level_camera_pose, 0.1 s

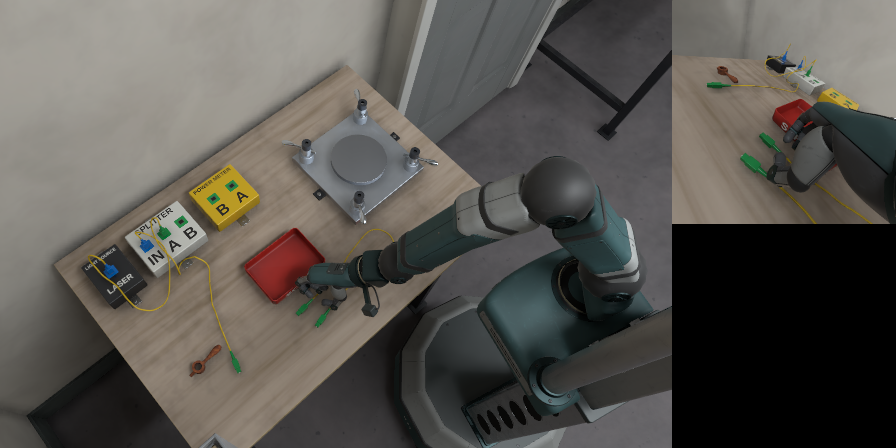R 29 1174 362, -20 94 -28, -90 -6 44, 10, tips 18 29 106, 18 65 108, 6 43 74. Base. Camera 1199, 6 91 42, 100 -6 0
R507793341480594472410494544010t500500500i500500500m500500500 B500500500

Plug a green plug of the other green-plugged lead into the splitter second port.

R501796336482594471409496541011
